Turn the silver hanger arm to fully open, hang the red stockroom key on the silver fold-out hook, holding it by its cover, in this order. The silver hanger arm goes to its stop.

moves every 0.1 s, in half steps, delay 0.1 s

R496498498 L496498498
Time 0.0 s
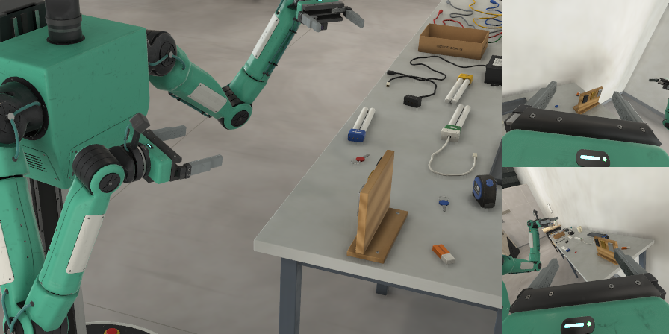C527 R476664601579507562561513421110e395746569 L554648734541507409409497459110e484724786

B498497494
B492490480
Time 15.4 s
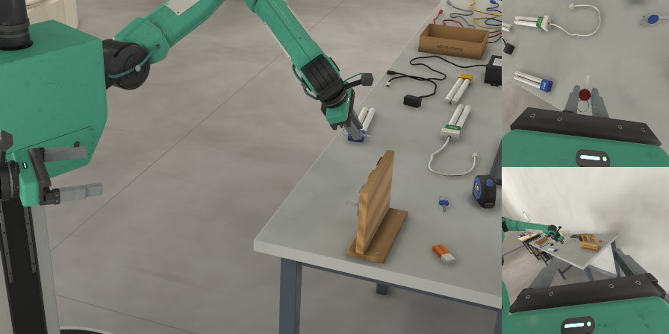C527 R429664575592507539538513408110e343746564 L567711719551581529479545413023e488624768

L477484443525560510500
L476488441527560509500
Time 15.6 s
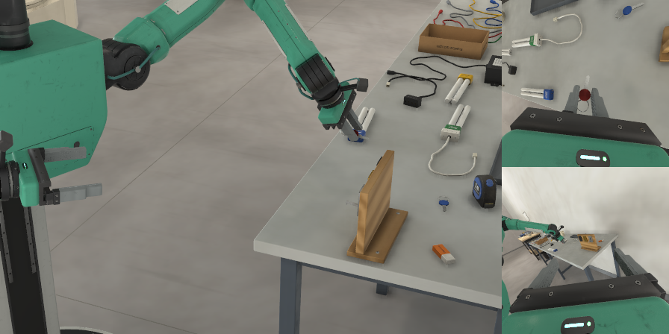C527 R429664575592507539538513408110e343746564 L565709712553581526459551425023e489623767

L473490439526560507500e513484472
L473494439526558507500e514480469
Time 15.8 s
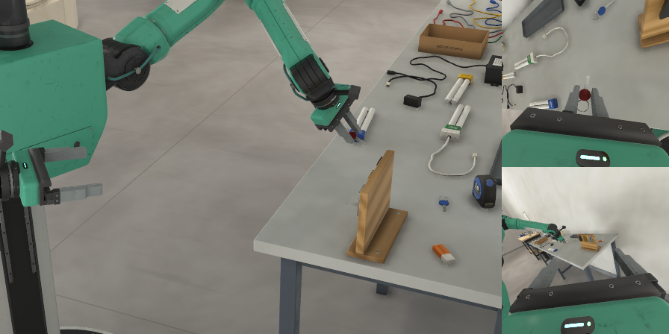C527 R429664575592507539538513408110e343746564 L563708707555580523445555437023e490621765

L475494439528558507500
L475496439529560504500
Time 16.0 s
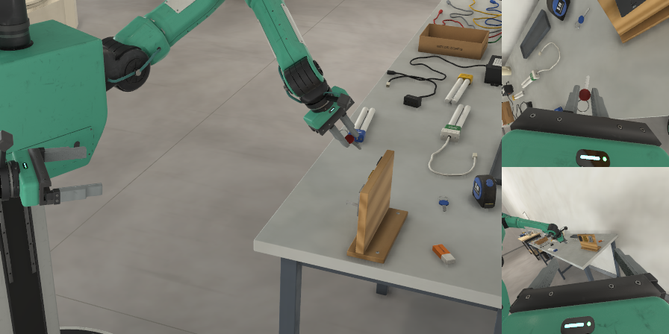C527 R429664575592507539538513408110e343746564 L560708699557580518429560462023e491619762

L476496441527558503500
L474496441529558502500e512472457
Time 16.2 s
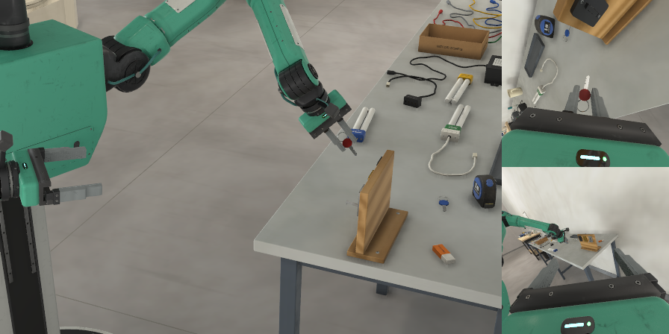C527 R429664575592507539538513408110e342746564 L558707692560579514422561486023e493617758

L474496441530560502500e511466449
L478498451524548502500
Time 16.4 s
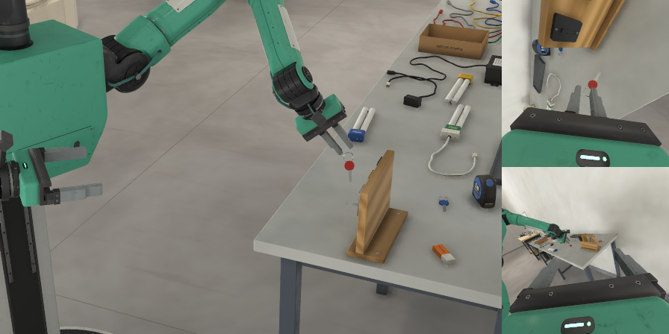C527 R429664575592507539538513408110e343746564 L555707686561578510421561509018e494614754

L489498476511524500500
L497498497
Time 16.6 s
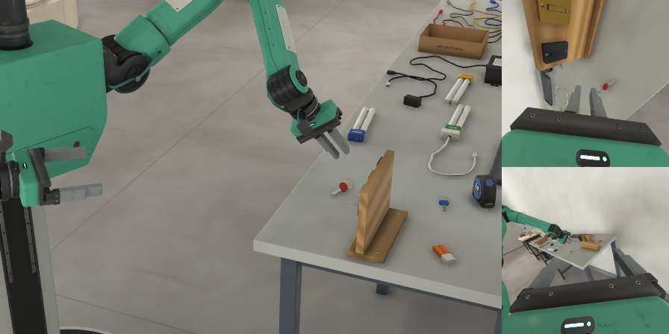C527 R429664575592507539538513408110e343746564 L553707680562578506424558531018e495611749

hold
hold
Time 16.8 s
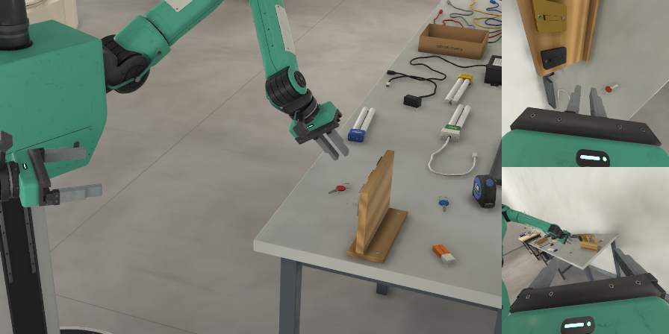C527 R429664575592507539538513408110e343746564 L553707679563578505425558533018e495611749

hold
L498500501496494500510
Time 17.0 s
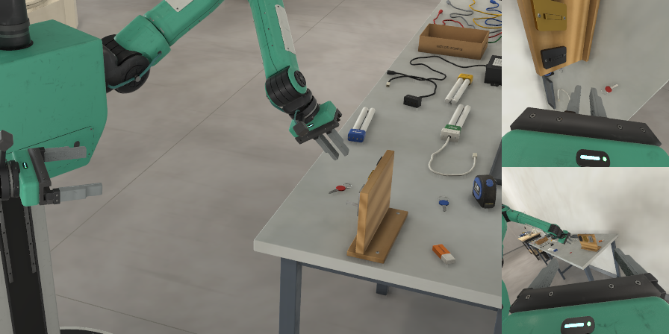C527 R429664575592507539538513408110e343746564 L553707679562578505425558533018e495611749

L497502503492486501519
L498504507487476500500
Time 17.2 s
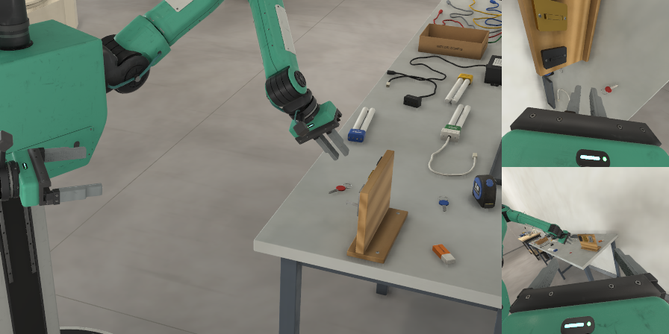C527 R429664575592507539538513408110e343746564 L553707679562578505425558531024e495611749

L499506509483466500508
L500510511476458498500
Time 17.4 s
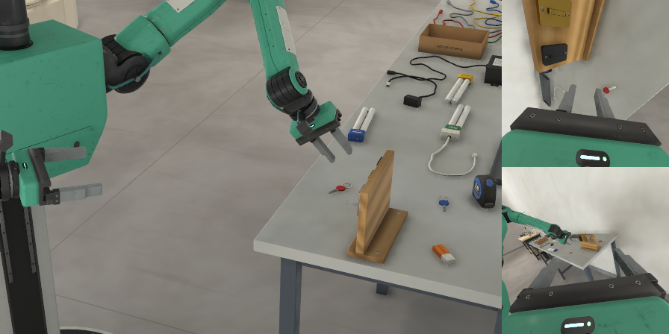C527 R429664575592507539538513408110e343746564 L553708680562578507422559522037e496613750

L498512511474452499508
L499512513471448498500
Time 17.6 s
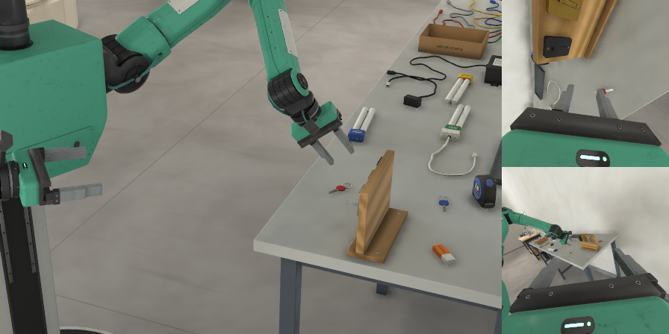C527 R429664575592507539538513408110e343746564 L553709681561579509421561505045e497616751

L499512513471446496509e513532506
L499514515471444496500
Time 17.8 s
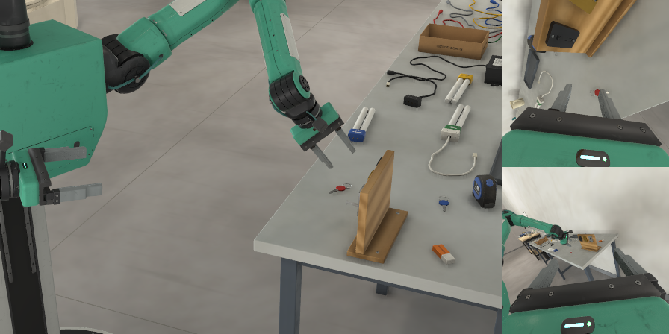C527 R429664575592507539538513408110e343746564 L553711682559580512422560483053e499620753

L501514515471444496500
L501514515473444495500
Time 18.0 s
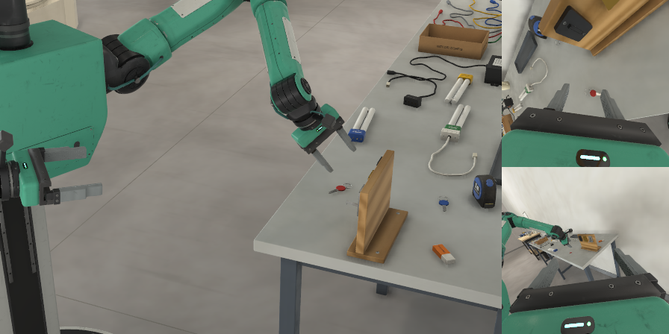C527 R429664575592507539538513408110e343746564 L554713684558580515429558461062e500624754

L499514515472444493500
L499512513472444493500
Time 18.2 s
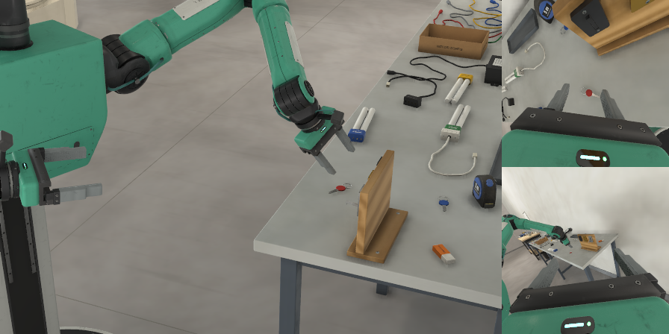C527 R429664575592507539538513408110e343746564 L554715685555581519441554441062e501628755

L499512515472444493500
L499512515474444493500
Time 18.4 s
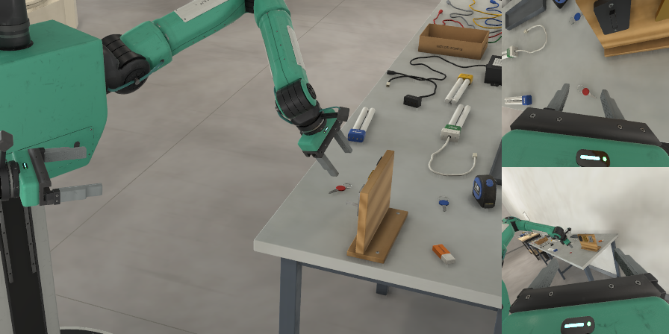C527 R429664575592507539538513408110e343746564 L554716687553582521456548424062e502632756

L499514515475444490500
L499514515475442490500
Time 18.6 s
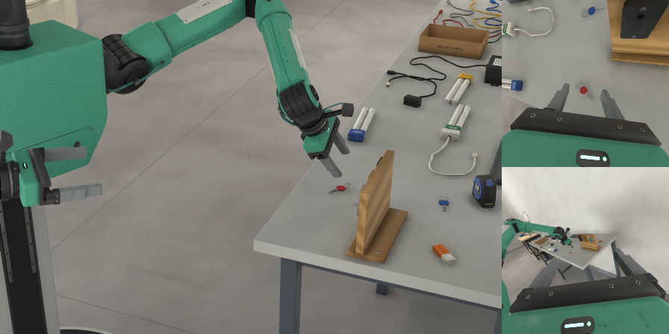C527 R429664575592507539538513408110e343746564 L554718688551583524475541412062e502635757

L497512516475442490500
L497512516475444490500
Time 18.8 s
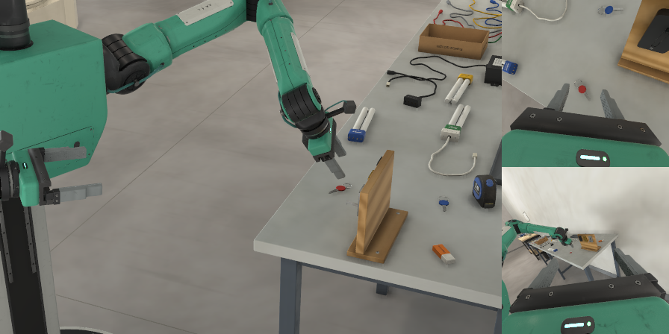C527 R429664575592507539538513408110e343746564 L554720690549583526496533406062e503637757

L498514518477444489500
L499512515479446489500
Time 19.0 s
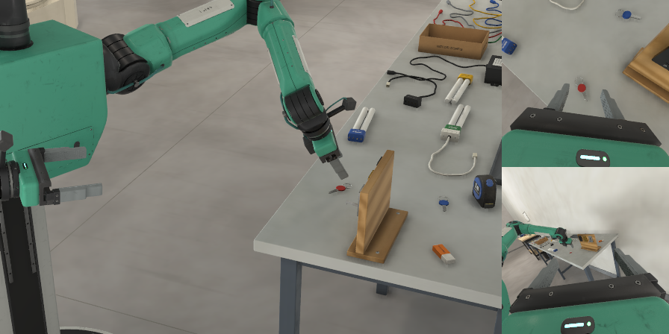C527 R429664575592507539538513408110e343746564 L554722692546584529517523404062e503640758

L497512514481450488500
L498508511483458489500
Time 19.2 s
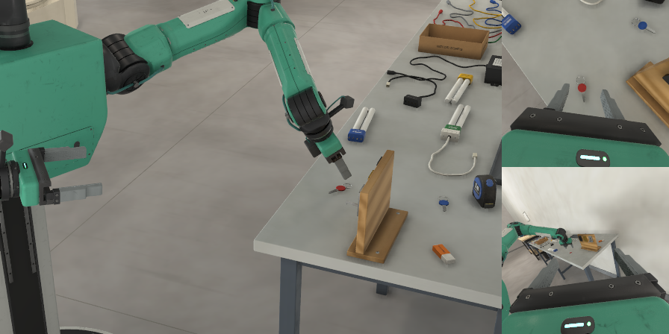C527 R429664575592507539538513408110e343746564 L555723693544585530533516407062e503642758

L497506510486466492500
L498504507490478495500
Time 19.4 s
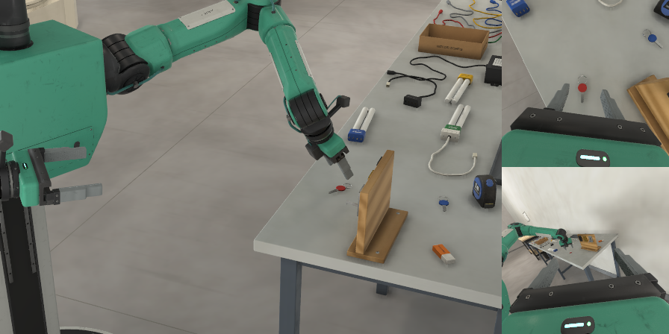C527 R429664575592507539538513408110e343746564 L555725695542585532552506415062e503643759

L498502505495486498500
L497500503497492499500
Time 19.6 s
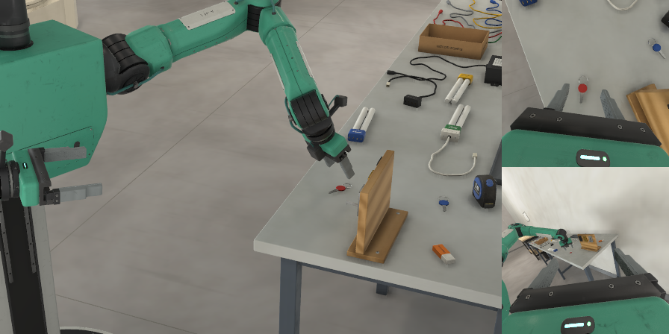C527 R429664575592507539538513408110e343746564 L555726695541585532560502420062e503644759

hold
hold
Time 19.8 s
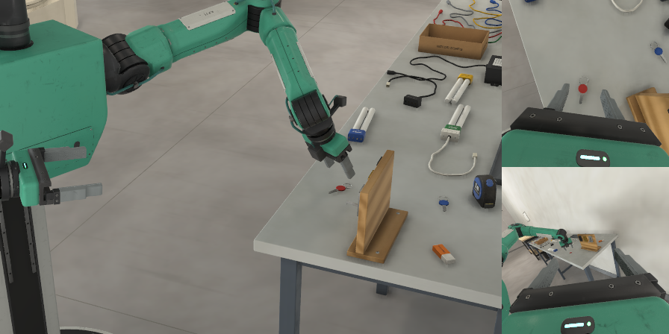C527 R429664575592507539538513408110e343746564 L555726696540586533563501422062e503644759

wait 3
L496496501
hold
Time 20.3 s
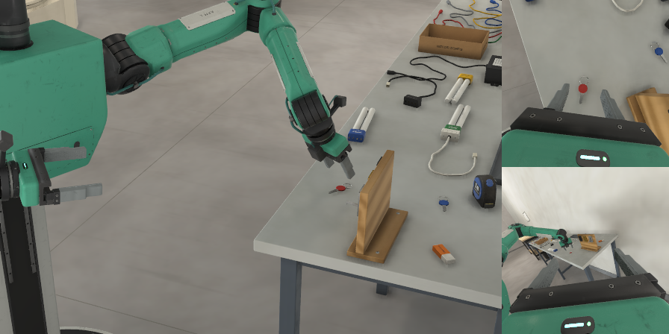C527 R429664575592507539538513408110e343746564 L555726696540586533563501422062e503645759

hold
hold
L500508504499500498472
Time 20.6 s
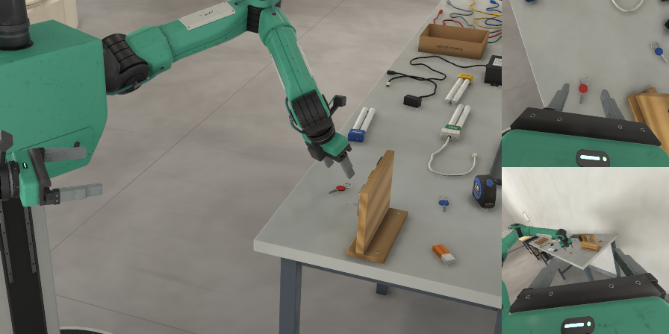C527 R429664575592507539538513408110e343746564 L554726696540586533563501422062e503645760

L503522509
L509536514
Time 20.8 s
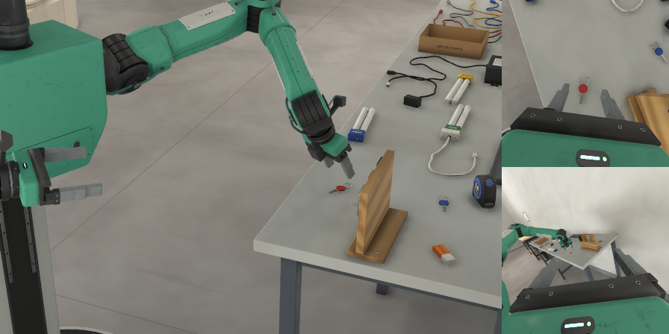C527 R429664575592507539538513408110e343746564 L555727696540586533563500422058e503645760

L509542514
L505538509
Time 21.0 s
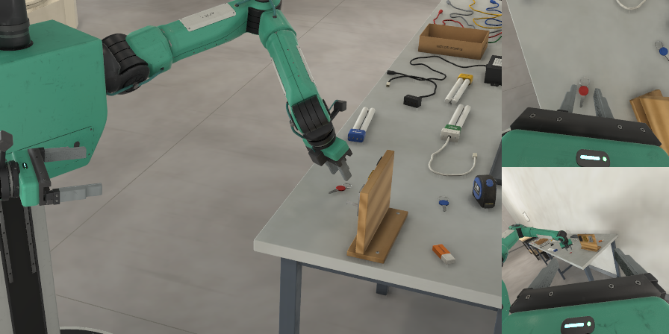C527 R429664575592507539538513408110e343746564 L556731698540585533563500422034e504646759

L500530504500500500500
L498518501
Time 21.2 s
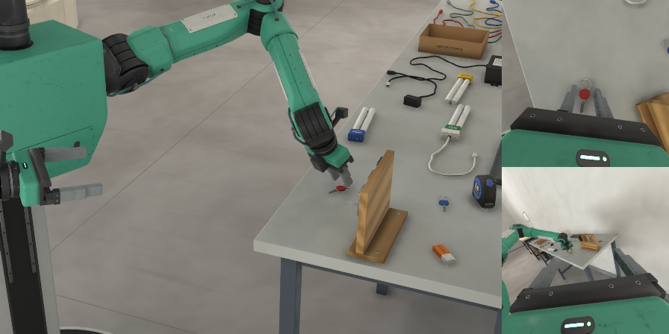C527 R429664575592507539538513408110e343746564 L557735699540585533563500422034e505646758

L498508501
hold
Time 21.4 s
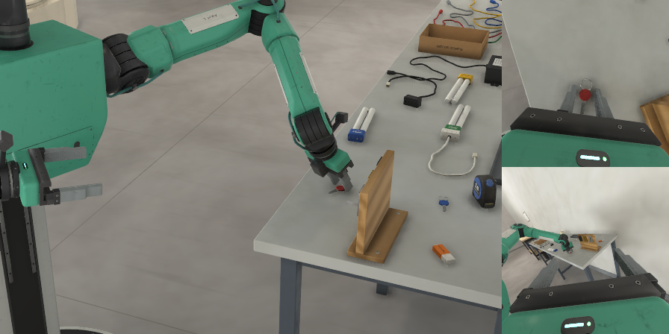C527 R429664575592507539538513408110e343746564 L557738699540585533563500422034e505646757

hold
hold
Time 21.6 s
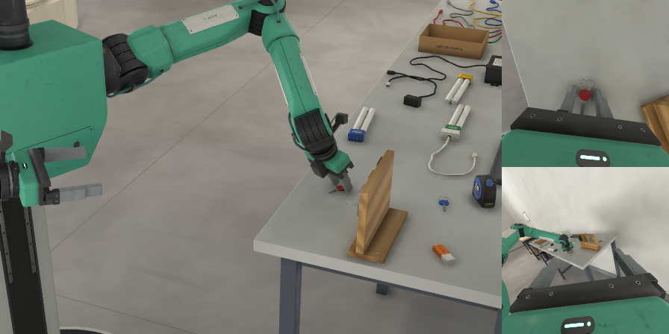C527 R429664575592507539538513408110e343746564 L557738699540585533563500422034e505646756

L496498501500500500485
hold
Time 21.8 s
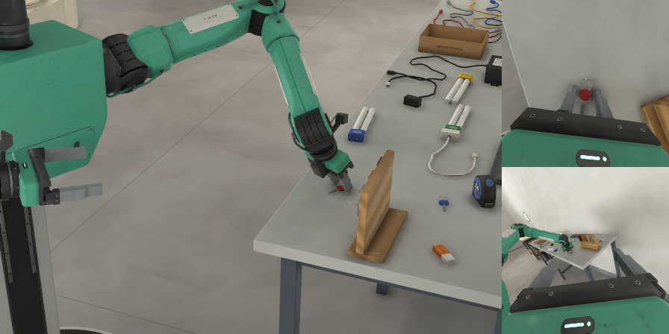C527 R429664575592507539538513408110e343746564 L557738699540585533563500422033e505646757

hold
hold
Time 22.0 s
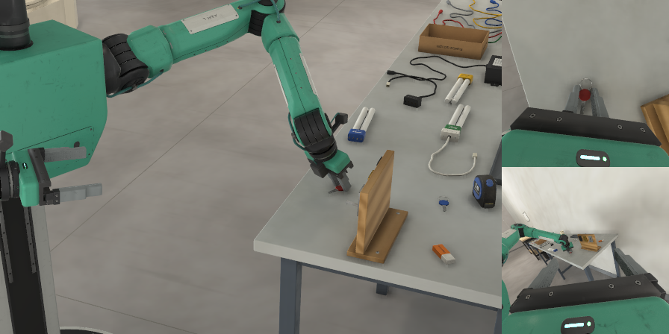C527 R429664575592507539538513408110e343746564 L557738699540585533563500422023e505646757

hold
L498498501500498500495
hold
L498498501500500500500
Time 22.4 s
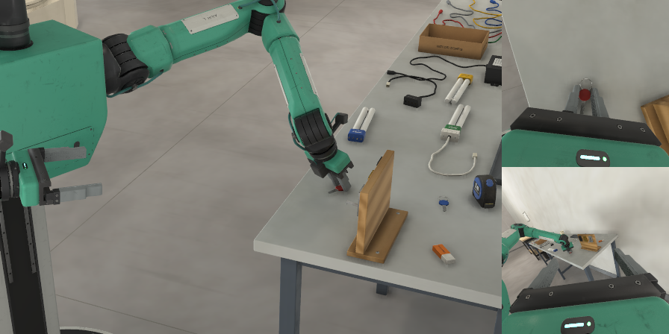C527 R429664575592507539538513408110e343746564 L557738699540585533563500423023e505645756

hold
hold
L498484501
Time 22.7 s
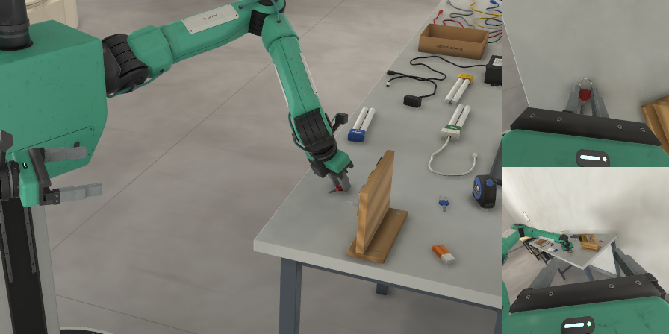C527 R429664575592507539538513408110e343746564 L557738699540586533563500423023e505646756

L498466501500502500500
L497444499501506497500
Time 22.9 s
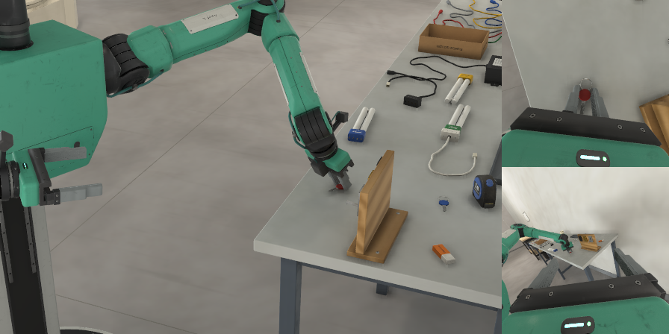C527 R429664575592507539538513408110e343746564 L557736699540586533563500422023e505646757

L496428495502514495500
L489422476505528492500
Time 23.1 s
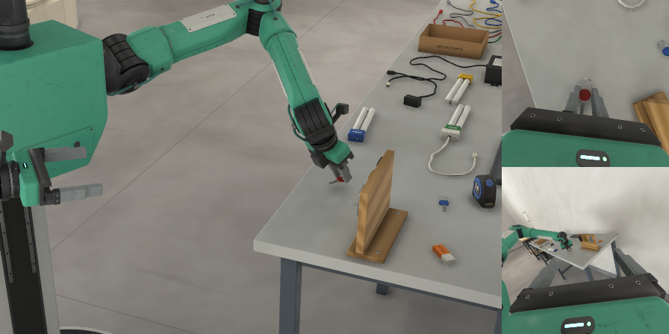C527 R429664575592507539538513408110e343746564 L557732699541585532562500421023e503647760

L483426453508542488500
L473442427507548485500
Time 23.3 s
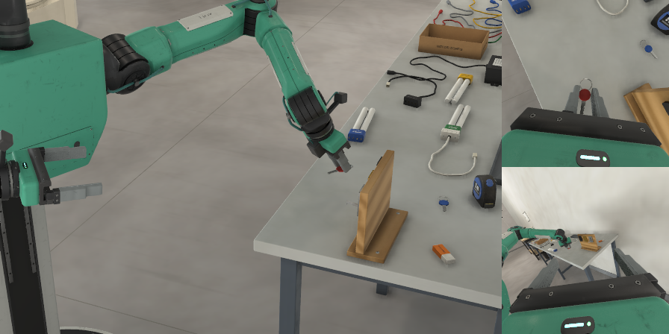C527 R429664575592507539538513408110e343746564 L556722695548583528550500414023e501649764

L465460404505550485500
L461470395503550486500
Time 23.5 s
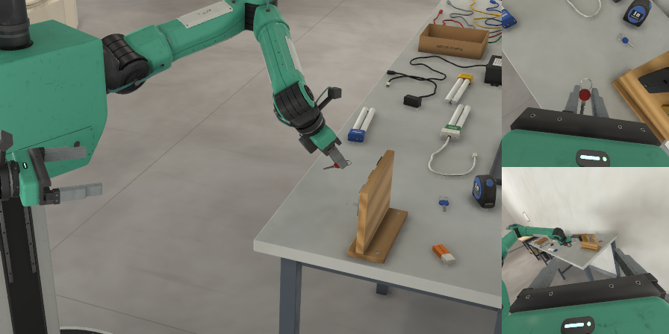C527 R429664575592507539538513408110e343746564 L553716686557579520534500406023e502645762

L460472391501550487500
L458472392499550485500
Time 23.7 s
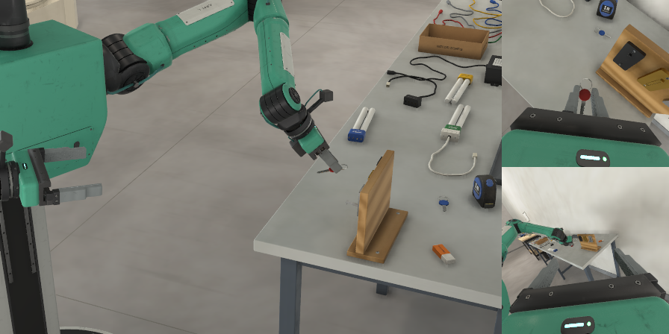C527 R429664575592507539538513408110e343746564 L549713674564576511516501401023e504636755

L459472394499550485500
L465478398497548486500
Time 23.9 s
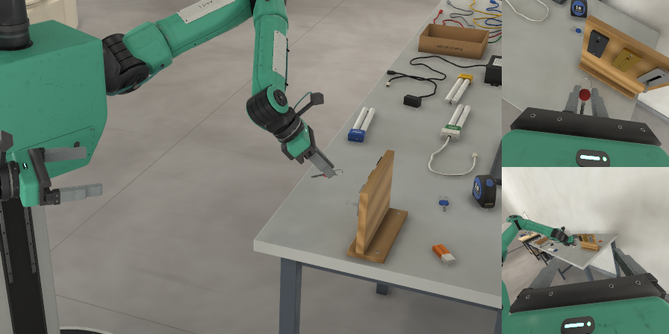C527 R429664575592507539538513408110e343746564 L545711663569572498497501400023e506631748

L470486402496544489500
L480498416497536491500
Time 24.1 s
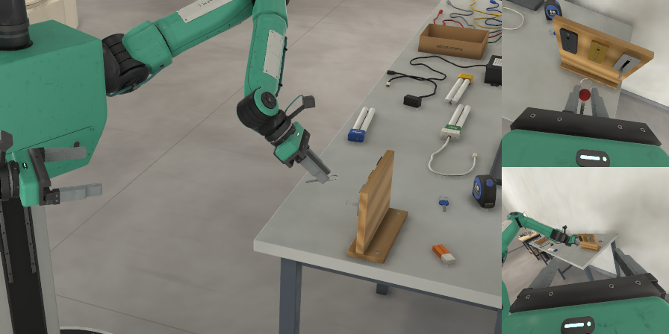C527 R429664575592507539538513408110e343746564 L542709652572568486480501402023e507627742

L488508432495528493500
L495510451496518495500
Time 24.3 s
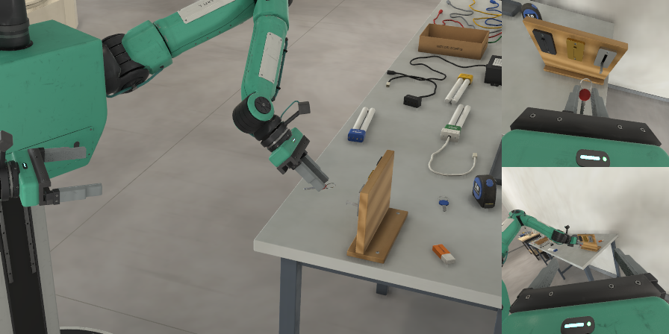C527 R429664575592507539538513408110e343746564 L540709643571566477468501405023e509625736

L497508469497508497500
L497504486
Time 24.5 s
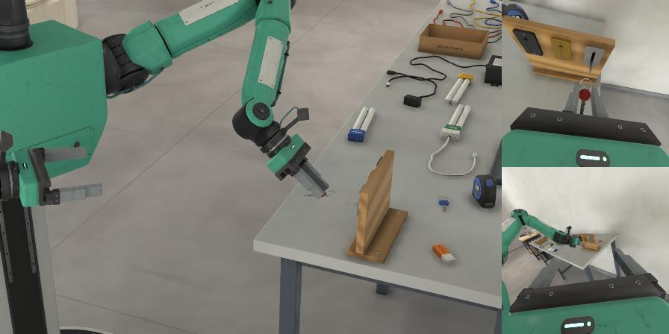C527 R429664575592507539538513408110e343746564 L540710638571565472463501407023e510625732

L499500496
hold
